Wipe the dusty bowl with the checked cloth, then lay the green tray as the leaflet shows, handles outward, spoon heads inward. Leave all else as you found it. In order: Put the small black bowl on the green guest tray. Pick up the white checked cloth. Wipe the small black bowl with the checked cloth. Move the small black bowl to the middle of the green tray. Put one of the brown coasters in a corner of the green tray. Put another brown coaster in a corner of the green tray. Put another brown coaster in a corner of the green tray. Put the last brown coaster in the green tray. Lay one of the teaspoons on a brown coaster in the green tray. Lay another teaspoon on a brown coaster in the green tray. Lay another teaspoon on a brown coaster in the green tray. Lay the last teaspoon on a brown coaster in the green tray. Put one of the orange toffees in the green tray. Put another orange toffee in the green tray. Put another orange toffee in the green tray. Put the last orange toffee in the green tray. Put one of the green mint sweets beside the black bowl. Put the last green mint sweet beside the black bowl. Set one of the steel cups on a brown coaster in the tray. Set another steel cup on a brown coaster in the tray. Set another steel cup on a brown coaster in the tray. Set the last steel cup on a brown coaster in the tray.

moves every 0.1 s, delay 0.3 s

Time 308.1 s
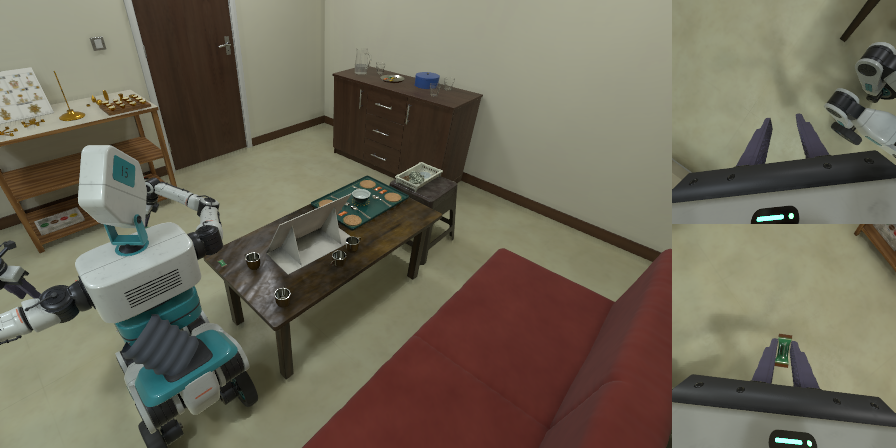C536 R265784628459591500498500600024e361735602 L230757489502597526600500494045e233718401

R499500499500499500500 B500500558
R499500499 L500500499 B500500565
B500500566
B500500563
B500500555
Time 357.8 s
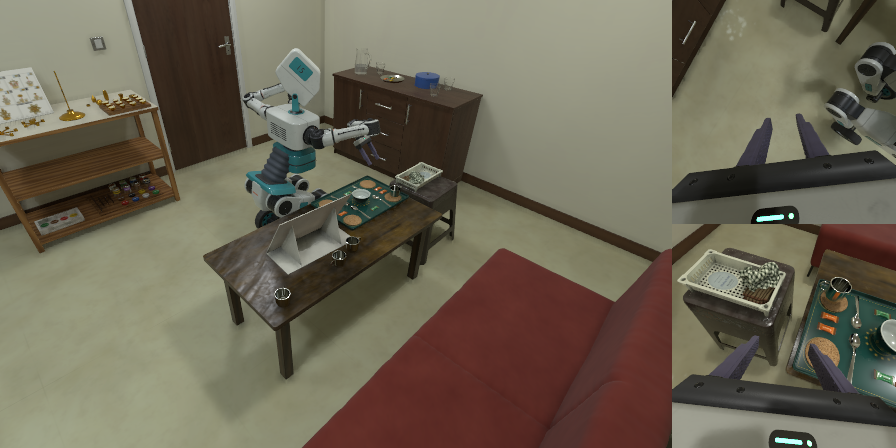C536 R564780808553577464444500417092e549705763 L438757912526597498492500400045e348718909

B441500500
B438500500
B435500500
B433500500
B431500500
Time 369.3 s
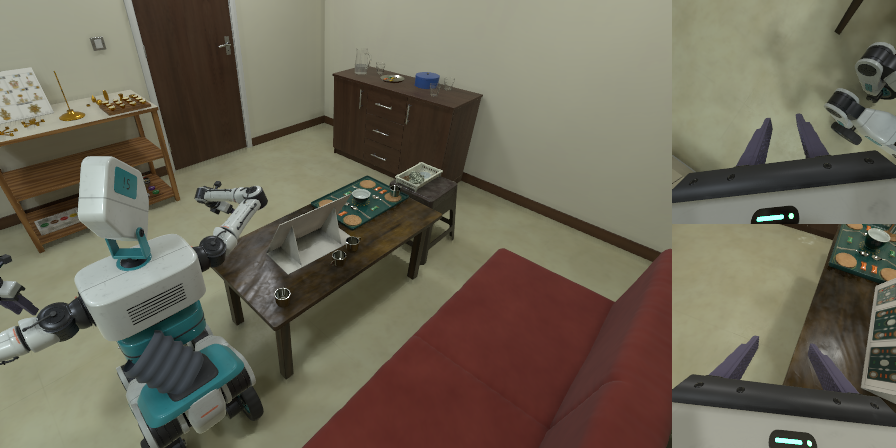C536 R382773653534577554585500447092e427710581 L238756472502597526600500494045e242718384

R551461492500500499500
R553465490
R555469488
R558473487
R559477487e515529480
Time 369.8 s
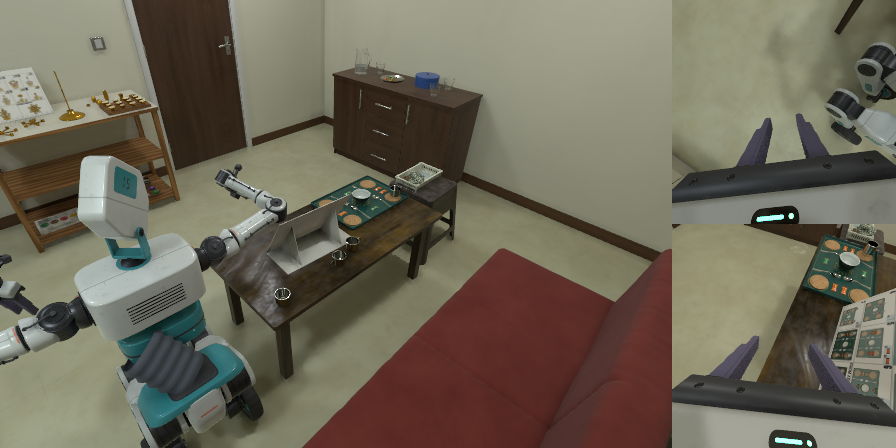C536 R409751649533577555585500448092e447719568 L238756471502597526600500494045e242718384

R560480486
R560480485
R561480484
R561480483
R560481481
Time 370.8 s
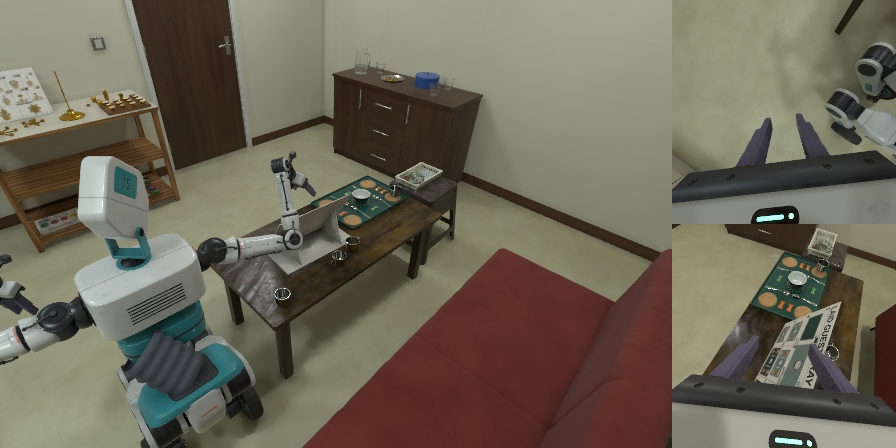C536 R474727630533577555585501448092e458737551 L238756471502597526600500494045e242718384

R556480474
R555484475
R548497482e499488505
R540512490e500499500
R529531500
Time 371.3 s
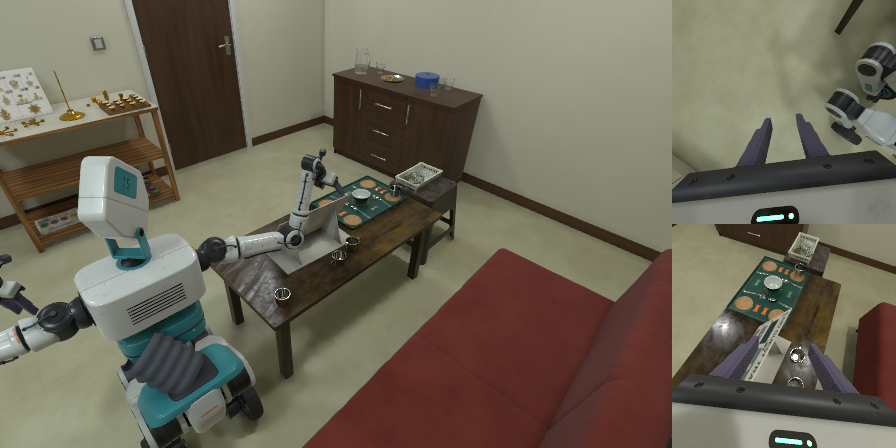C536 R506717616533577555585501448092e458730552 L238756471502597526600500494045e242718384

R518548508
R509559513
R503561516e497540483
R501563515501499500500e493538486
R500563514e491535486
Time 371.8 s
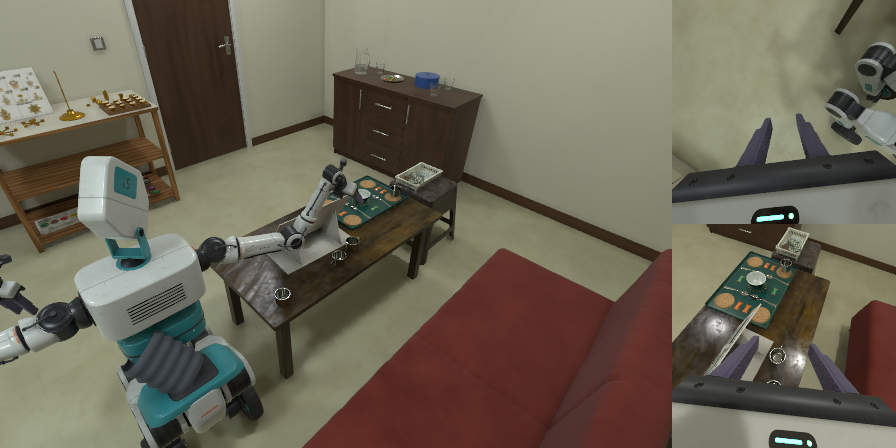C536 R523737614534577554585500447092e460740545 L238756472502597526600500494045e242718384

R499562512e490532487
R498559510e489529489
R498551507
R498540505
R499527503e499508490
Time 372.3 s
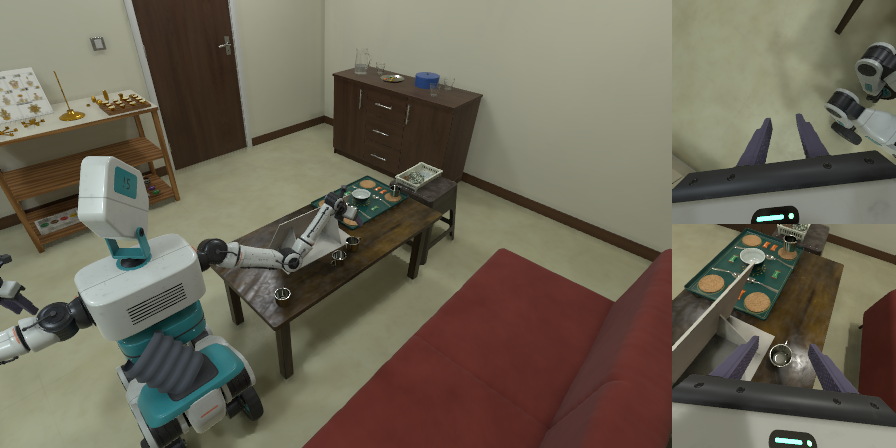C536 R523769620534577554585500448092e455759538 L238757471502597526600500494045e242718384

R499516502e502502490
R500507500e502500495
hold
R500500500
hold
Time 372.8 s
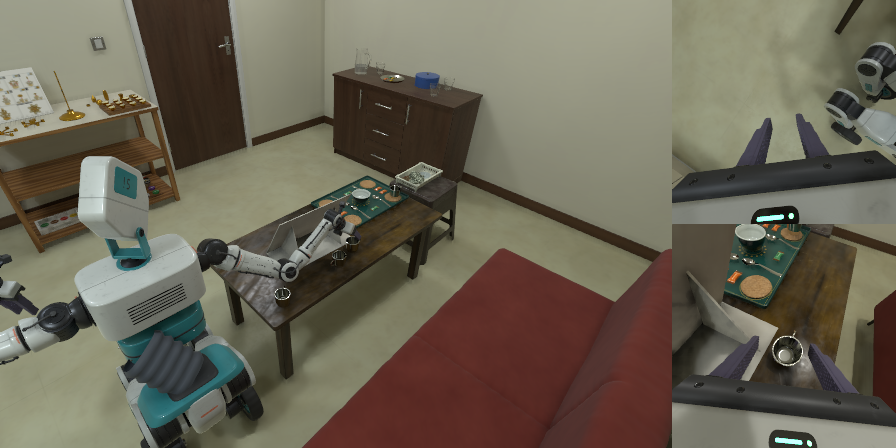C536 R522785622534577555585500448092e453763534 L238756472502597526600500494045e242718384

R501501501
R509511506
R516522510
R514528508
R508527505
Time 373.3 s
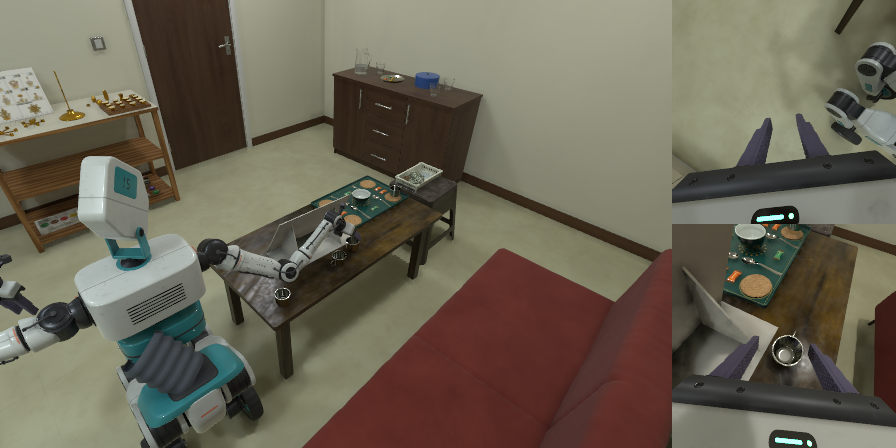C536 R524787623534577555585500448092e454763535 L238756471502597526600500494045e242718384

R503525502
R501521500
R500512499
R500503500
R500500500
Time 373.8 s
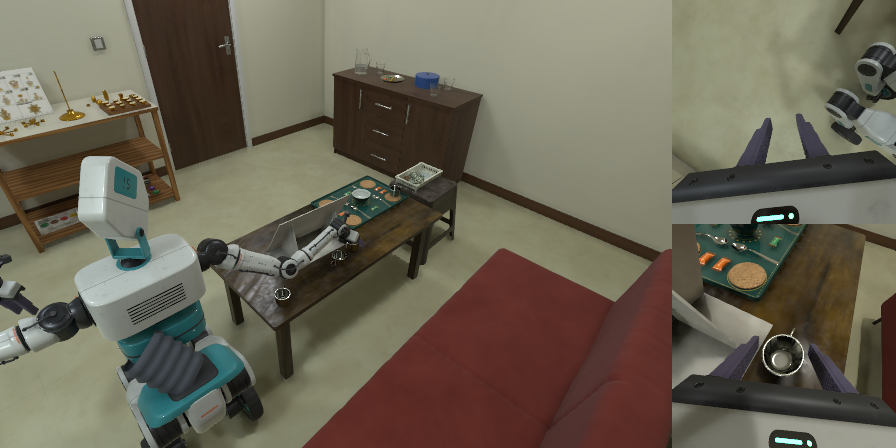C536 R528802626534577555585500448092e453763537 L238756471502597526600500494045e242718384

R500500500500500500460
R500500500500500500460
R500500500500500500460
hold
R500500500500500500460
R500500500500500500460
R500500500500500500490
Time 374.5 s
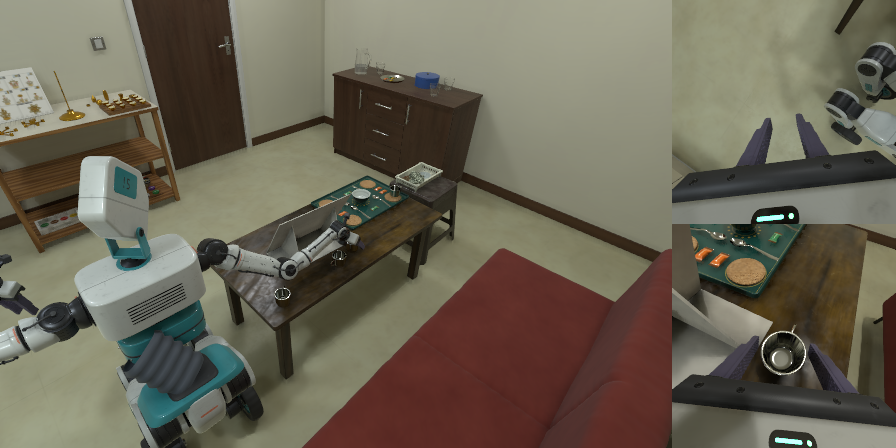C536 R528802626534577555585500448080e452763537 L238756471502597526600500494045e242718384

R500500500500500500490
R500500500500500500490
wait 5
R500483500
R500465499
R500451498500499500500
R501446495500497500500e510481504
R500441492500494500500e510478505
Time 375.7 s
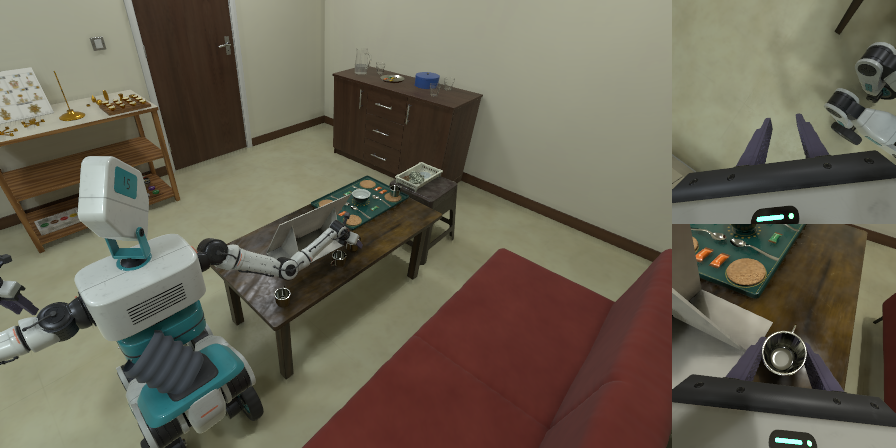C536 R528795626534576555585500448066e454761537 L238756471502597526600500494045e242718384

R499439489499493500500e511474505
R498438487499492500500
R498438486500492500500
R498438484500492500500
R497439484500493500500
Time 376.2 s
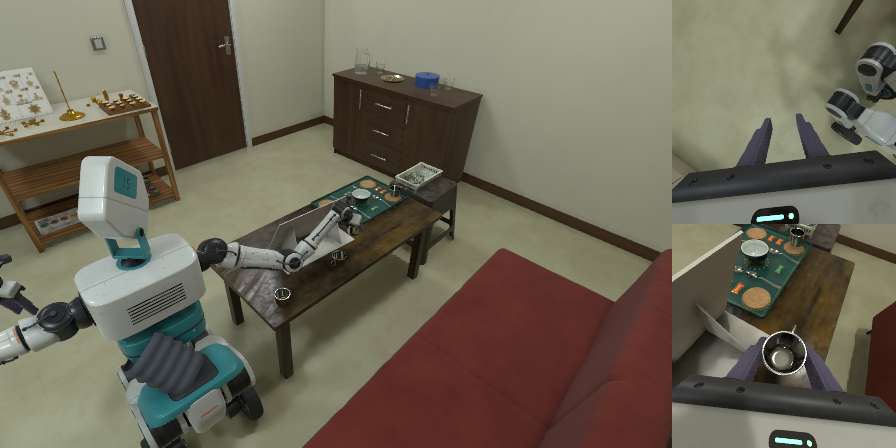C536 R528762620527577558591500458066e460748539 L238757471502597526600500494045e242718384

R495443485500493499500
R493447486500493499500
R484454491500491500500
R472462498499487500500
R458473504500483499500
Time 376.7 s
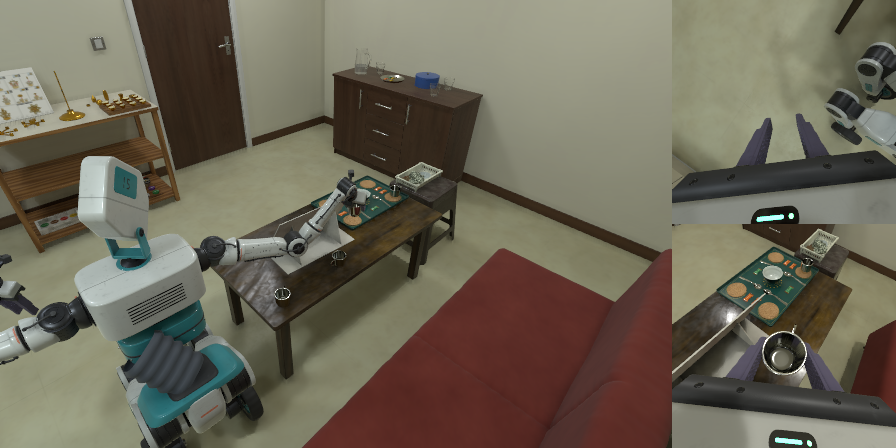C536 R525733613519576562595500470066e464728542 L238756471501597526600500494045e242718384

R445485508500481500500e498504503
R437493507500480500500e502511494
R434496503500480501500e505512486
R434501503500481502500e507509481
R436505505500484502500e507508478
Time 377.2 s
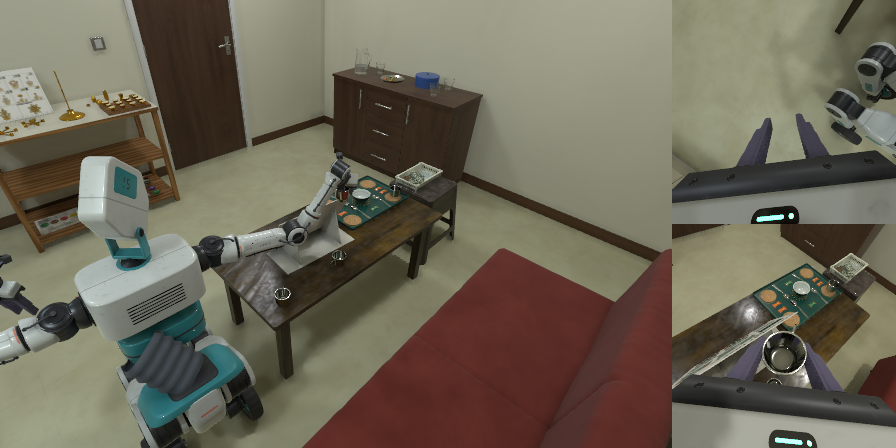C536 R503717614502577564600499499066e464724543 L238757471502597526600500494045e241719384

R438509511500487501500e507502478
R439513518500489501500e507494478
R439516521500491502500e505492485
R439517521500491502500
R440517520500491502500
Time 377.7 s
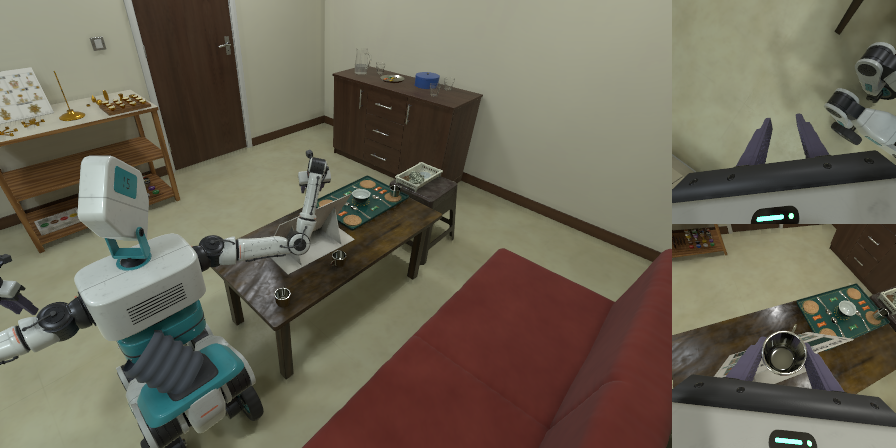C536 R468719619484577562596498527066e467726532 L238756471502597526600500494045e242718384

R439516519500491501500
R438515518501491501500
R439516516501491501500
R439516515500492501500
R438516514500492501500
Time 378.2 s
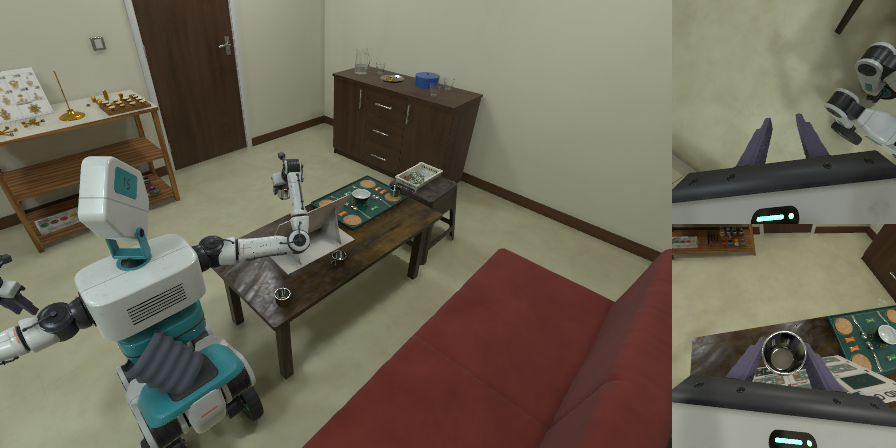C536 R435728630473577558590499543066e466725537 L238756471502597526600500494045e241719384

R438516512500491500500
R439516512500491501500
R439517513501492501500
R439517513501492500500
R440518514500493500500
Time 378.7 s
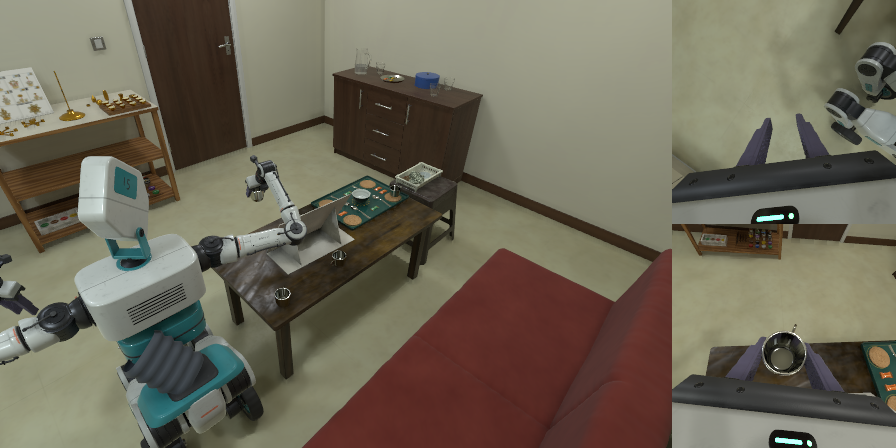C536 R401737638463577552582500557066e460722550 L238756471502597526600500494045e241718384

R441518517500493501500
R441518518501493501500
R441518518501494501500
R441519517501495500500e463498529
R442519517501494500500e460498527
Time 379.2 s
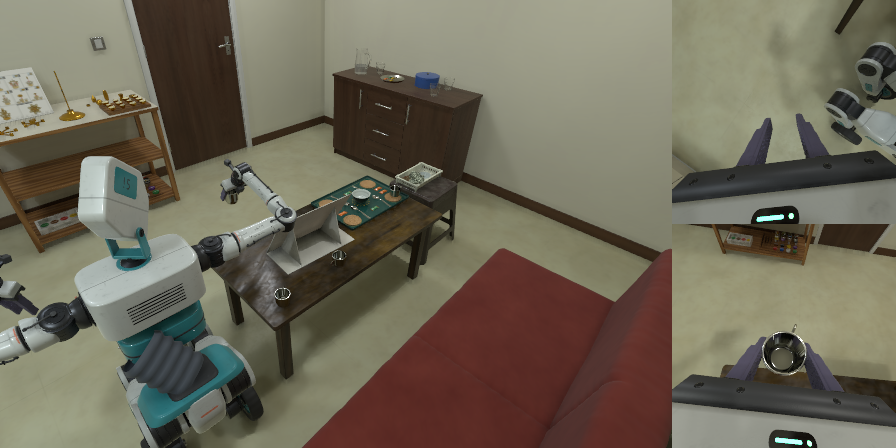C536 R364748648455577545571500570066e447719568 L238756472501597526600500494045e241718384

R441518516501494501500e456499525
R441519516501494501500
R442518515501494500500
R444518514501494500500
R451516512501495500500
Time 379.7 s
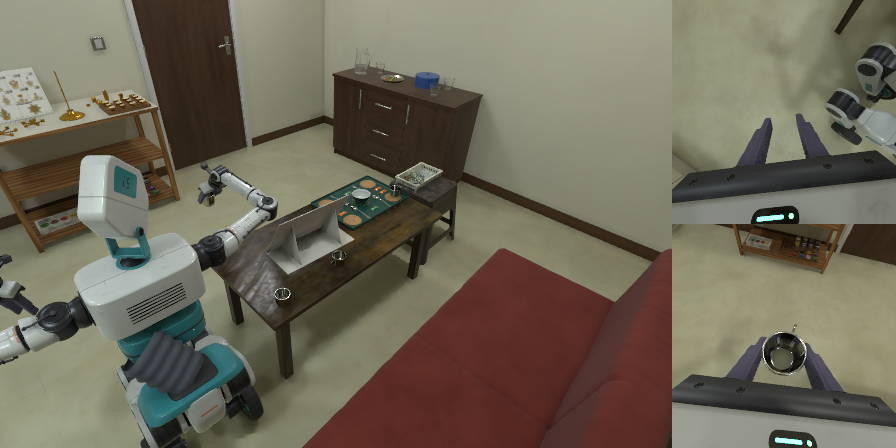C536 R335758656450577540564501577066e423719584 L238757471502597526600500494045e242718384

R460512510501496501500
R472509508
R483505506501499500500
R492502503
R498500501
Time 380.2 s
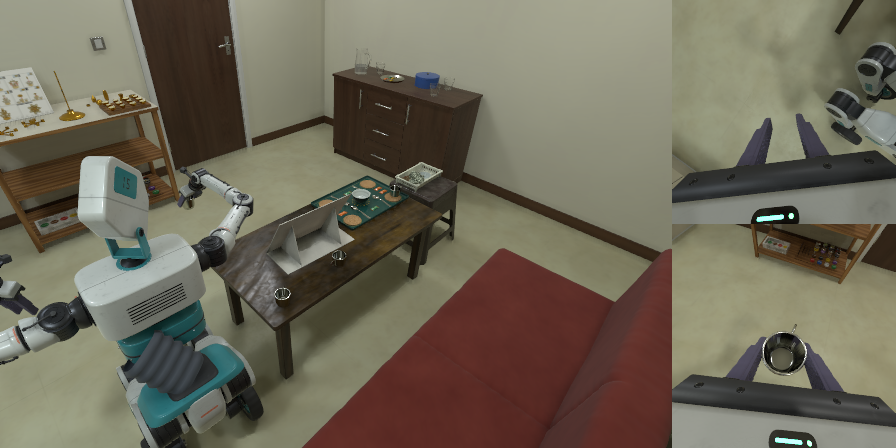C536 R308768662446577535555501583066e400722590 L238756471501597526600500494045e242718384

hold
hold
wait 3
R500499501
hold
hold
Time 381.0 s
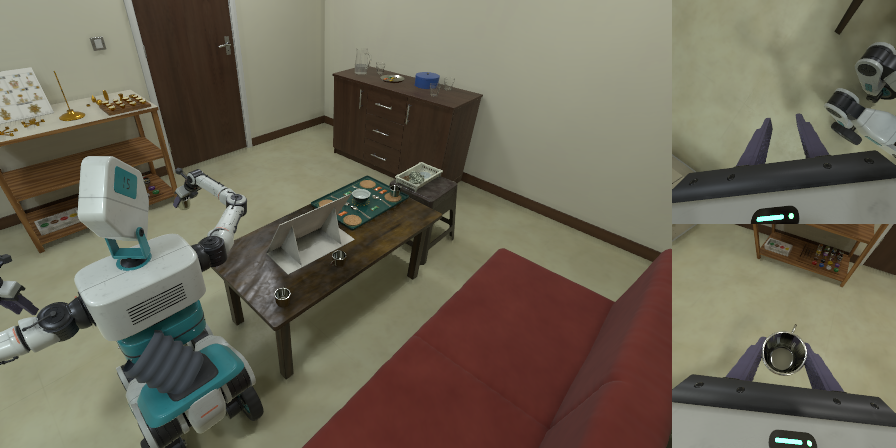C536 R305768663446577535555500584066e397723590 L238756471502597526600500494045e242718384

R500500500
B500500507
B500500523
R499500499 B500500540
R498500499500500500500 L500500499 B500500550
L500500499 B500500550
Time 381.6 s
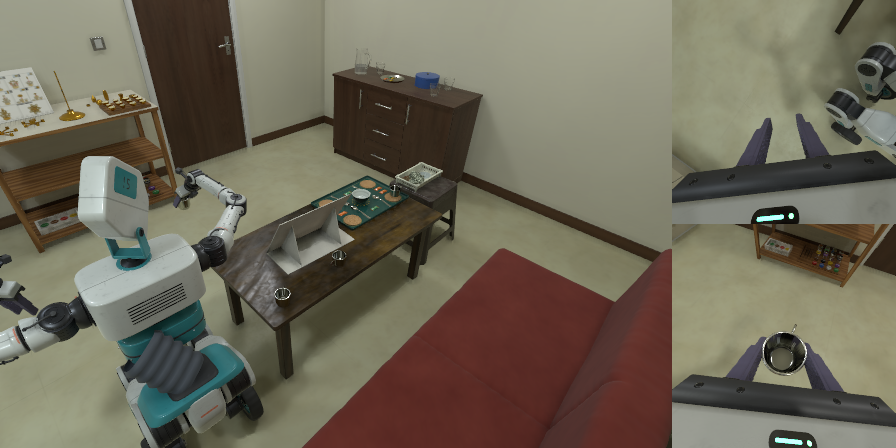C536 R299768662445577534552500585066e393723591 L238756468501597526600500497045e244718381

B500500542
B500500525
R501499500 B501500507
R502499501 L500500501 B505500496
B510500491
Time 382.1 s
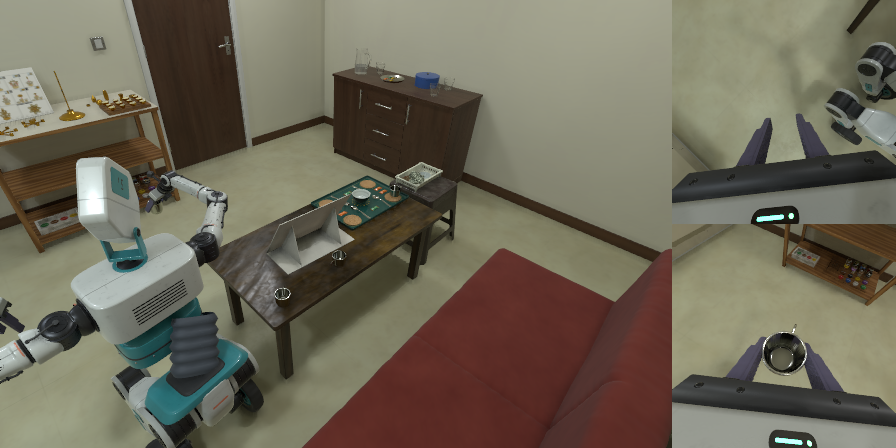C536 R267768650441577524538500593066e372723596 L239756449497596526599500514045e259718363

B515500488
B520500485
B525499481
B529499477
R501501501 L500500501 B534499473
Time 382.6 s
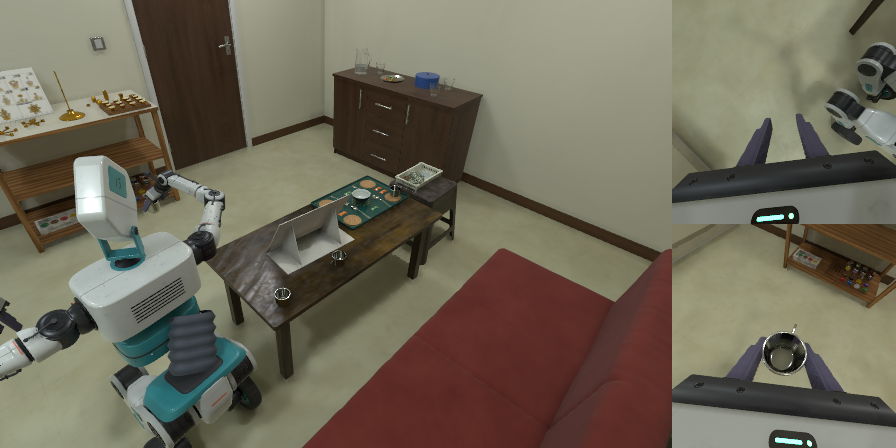C536 R269768657441577526541500591066e372723599 L234756457497597526600500510045e250718371

B539499470
B543499466
B547499463
B551498460
R500500500 B555498457
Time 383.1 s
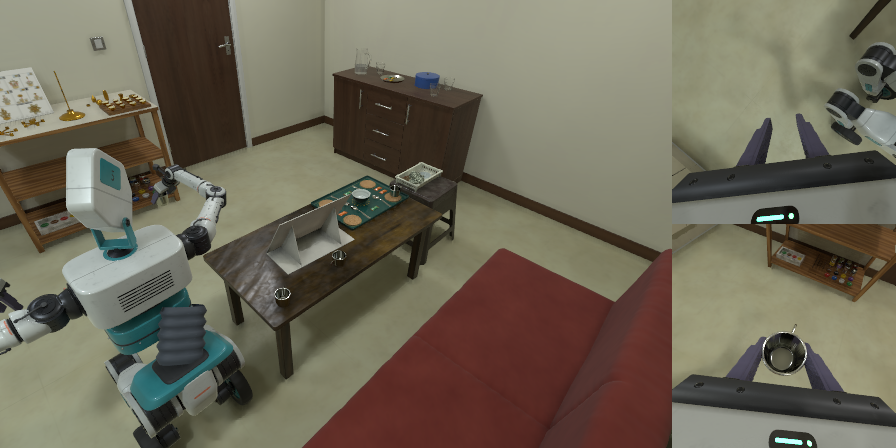C536 R276768679445577533551500586066e372723609 L219756483500597526600500499045e226718396

B558497454
B561497452
R501500500 B563497450
L500500501 B566497449
B568497447
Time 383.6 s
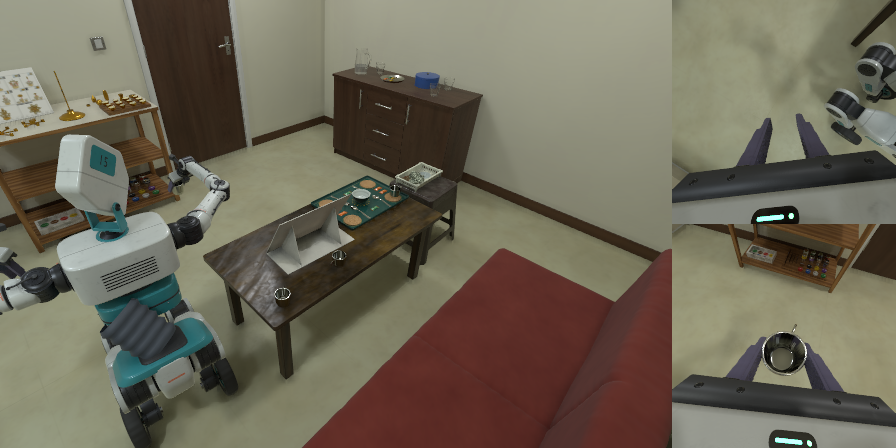C536 R289768706450577541563500578066e373723625 L203756522504597526599500484045e193718440

B570497445
B571496444
B572496443
B572496443
B572496443
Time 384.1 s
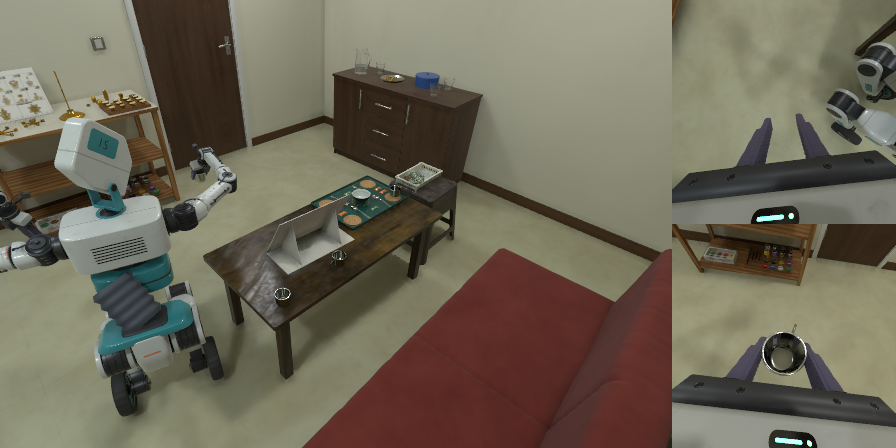C536 R313768740460577550578500563066e379723644 L190756578510597524593500464045e164718501

B573496443
B572496443
B571496444
B570497445
B569497446
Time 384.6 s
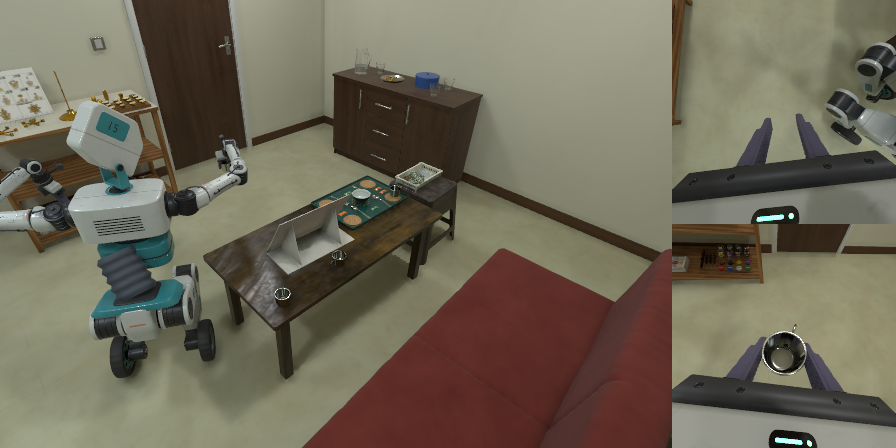C536 R346768771472577558590500544066e389723662 L191756640515597521583500444045e148718570

B566497448
B564497450
B561497452
B559497454
R500500500 B555498456
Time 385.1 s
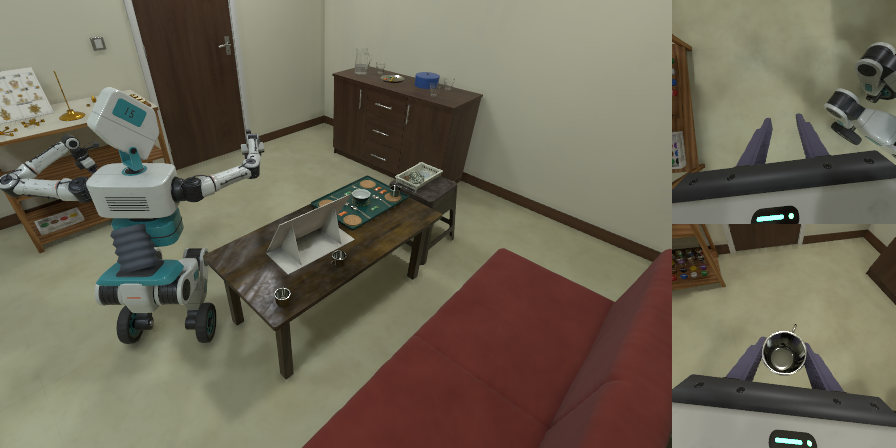C536 R386768794485577563597500523066e402723677 L205756701519597518568500427045e146718636

B552498459
B548499462
B544499465
B540499469
B535499472
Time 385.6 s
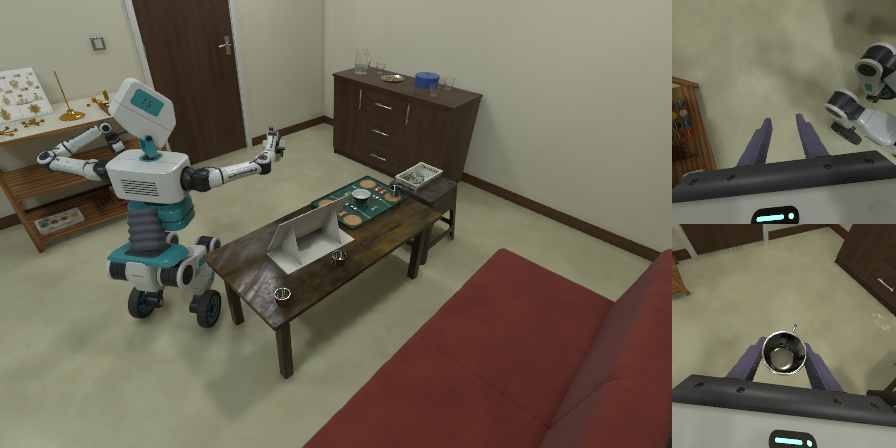C536 R418769805496577564600500506066e414723687 L224756743522597514555500417045e155718688

L499500499 B531499476
R499499500 B526499480
B521500484
R499499501 B516500487
B511500491
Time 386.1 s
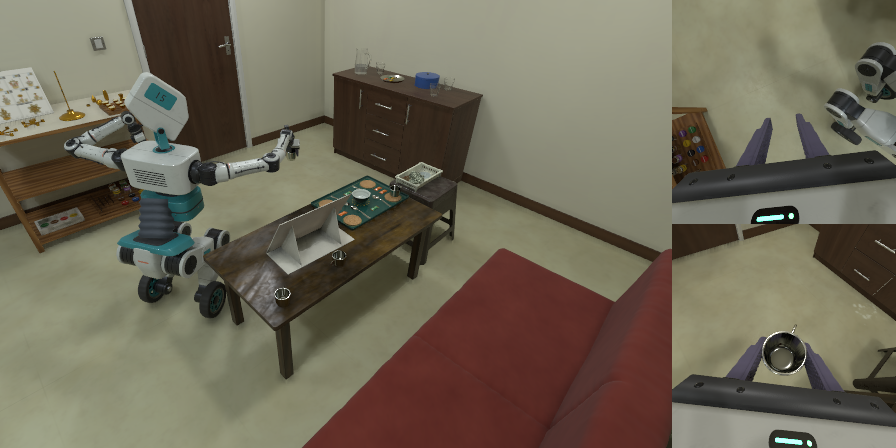C536 R438769809502577564600500496066e422723692 L239757767523597512547500412045e165718720

hold
B501500496
B500500486
B500500472
R501500499 B500500459
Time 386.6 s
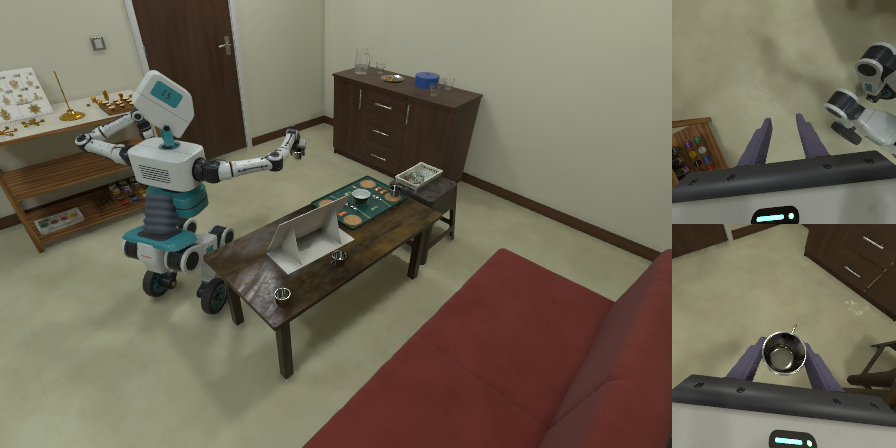C536 R443768810504577564600500493066e424723693 L243757773523597511544500410045e169718728

R501500498 L501500500 B500500448
B500500438
R501500499 B500500432
B501500429
B501500429
